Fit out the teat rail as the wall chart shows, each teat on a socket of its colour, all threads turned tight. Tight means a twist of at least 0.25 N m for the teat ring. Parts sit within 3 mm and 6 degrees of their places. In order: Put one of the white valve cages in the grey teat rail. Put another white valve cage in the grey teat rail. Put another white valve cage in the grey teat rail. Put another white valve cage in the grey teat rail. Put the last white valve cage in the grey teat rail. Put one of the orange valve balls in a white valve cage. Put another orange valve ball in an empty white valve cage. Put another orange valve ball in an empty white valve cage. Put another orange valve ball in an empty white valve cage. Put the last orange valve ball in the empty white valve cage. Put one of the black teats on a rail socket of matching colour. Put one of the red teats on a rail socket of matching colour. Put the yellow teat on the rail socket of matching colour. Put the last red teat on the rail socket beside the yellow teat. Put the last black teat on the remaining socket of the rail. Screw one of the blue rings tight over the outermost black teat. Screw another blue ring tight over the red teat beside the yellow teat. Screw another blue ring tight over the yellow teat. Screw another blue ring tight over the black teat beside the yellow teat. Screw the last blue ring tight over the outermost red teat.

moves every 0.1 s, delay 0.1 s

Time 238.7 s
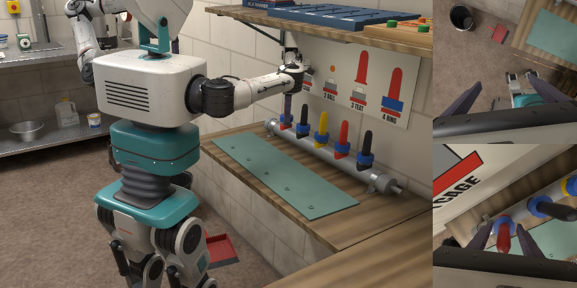C524 R570652651500600500496500400064e557587577 L443597644500600500584500446128e369541649

R500500500500441500500e500498501
R500500500500441500500
R500500500500440500500
R500500500500440500500
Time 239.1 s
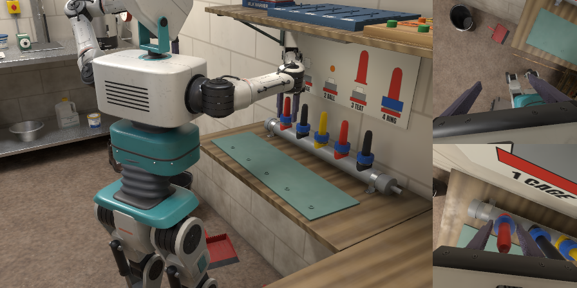C524 R570652651500600500576500434064e556587577 L443597644500600500584500446128e369541649

R500500500500441500500e500497501
R500500500500441500500
R500500500500441500500
R500500500500441500500
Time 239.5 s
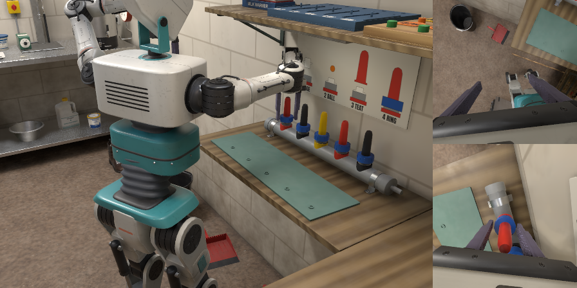C524 R570652651499600500598501519064e556587577 L443597644500600500584500446128e369541649

R500500500500441500500e501497499
R500500500501445500483
R500499501501464500500
R500500500500485500500
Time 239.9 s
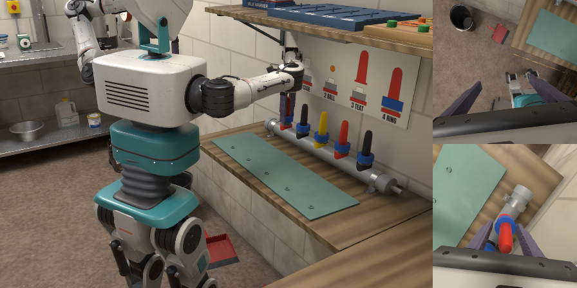C524 R570652651500600500553500585064e556586577 L443597644500600500584500446128e369541649

hold
hold
R500500499500500500500
hold
hold
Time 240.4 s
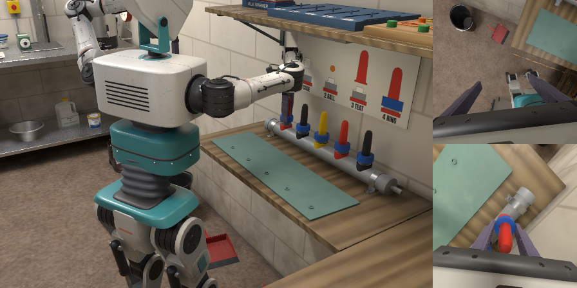C524 R570652651500600500547500588052e556586577 L443597644500600500584500446128e369541649

hold
R500500499499525500500
R499501499499550500500
R499501499500559500500
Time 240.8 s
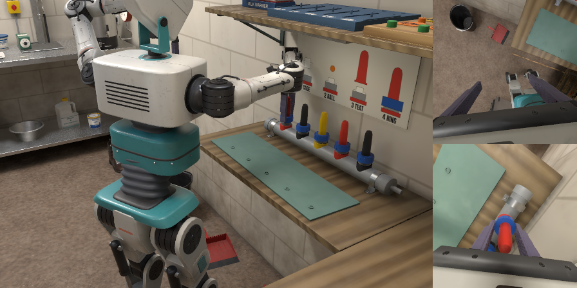C524 R570652651500600500568500574052e556586577 L443597644500600500584500446128e369541649

R500501499500559500500e501499500
R500501499499559500500
R500501499499559500500
R500501499500560500500e501500500
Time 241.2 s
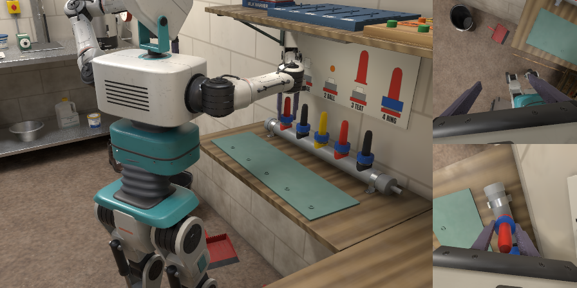C524 R570652651500600500600500494052e556587577 L443597644500600500584500446128e369541649

R500501499500560500500
R500501499500559500500
R500501499500559500500
R500501499500559500500e499499501 Le500500499
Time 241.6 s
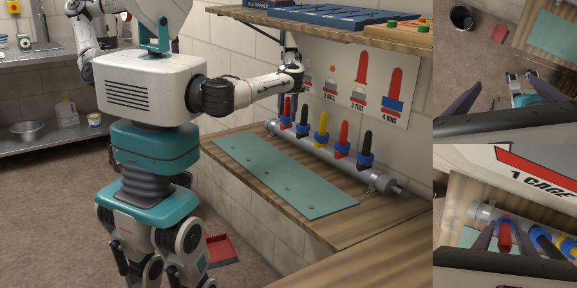C524 R570652651500600500566500425052e556587577 L443597644500600500584500446128e369541649

R500501499500559500500
R500501499500560500500
R500501499500560500500
R500501499500559500500e500499501
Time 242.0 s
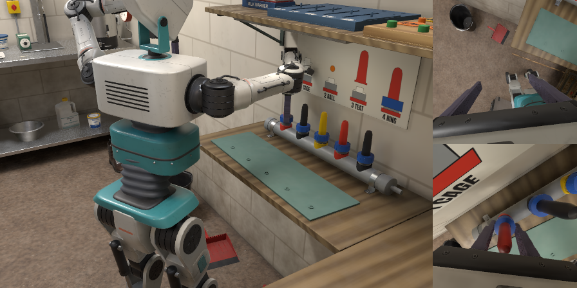C524 R570652651500600500471500404052e556587577 L443597644500600500584500446128e369541649

R500501499500559500500
R500501499500560500500
R500500499500556500512
R500500499500536500500e501499499
